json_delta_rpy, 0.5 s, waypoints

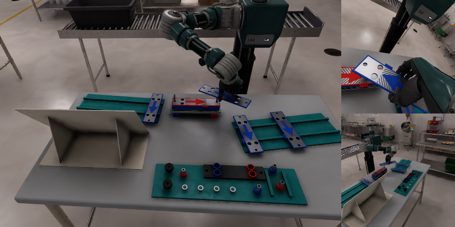R 445 -180 152, -5 -10 -99, -86 51 -1, 50, tips 16 15 124, 21 80 125, 4 81 125, -13 80 122, -27 77 109. Base. Camera 1254 -326 751, -75 -8 -66, -7 100 -4

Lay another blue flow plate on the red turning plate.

{"arm": {"position": {"x": -33.5, "y": -82.2, "z": -1.0}, "rotation": {"roll": -0.2, "pitch": 0.0, "yaw": 21.6}, "grip": 0.37, "thumb": {"thumb_x": 1.0, "thumb_y": 22.9, "thumb_z": -5.0}, "index": {"index_x": 0.0, "index_y": -13.0, "index_z": -2.0}, "middle": {"middle_x": 0.3, "middle_y": -7.8, "middle_z": -1.8}, "ring": {"ring_x": 0.2, "ring_y": -3.7, "ring_z": -0.3}, "little": {"little_x": 0.0, "little_y": -0.2, "little_z": 0.0}}, "base": {"forward": 0.0, "left": -0.1, "turn_left": 0.0}}
